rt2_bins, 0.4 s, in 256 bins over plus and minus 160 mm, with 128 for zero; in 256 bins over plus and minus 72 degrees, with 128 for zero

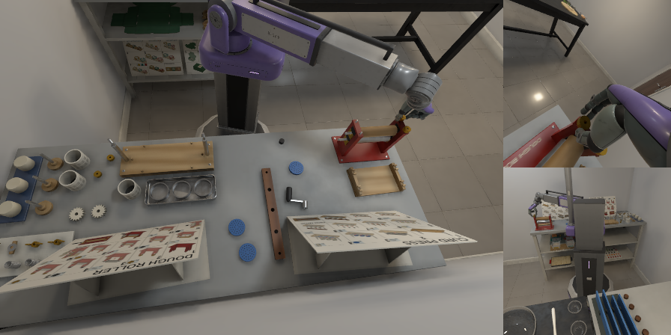R 261 689 1038, 0 0 -100, -57 82 0, 25, tips 15 27 122, 24 68 123, 7 66 123, -9 31 78, -18 32 70. Base. Camera 903 176 1705, -44 -1 -90, -16 98 7

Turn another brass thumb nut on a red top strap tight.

0 128 128 128 128 128 109 191 128 125 128 128 126 128 128 126 128 128 128 128 128 128 128 128 128 128
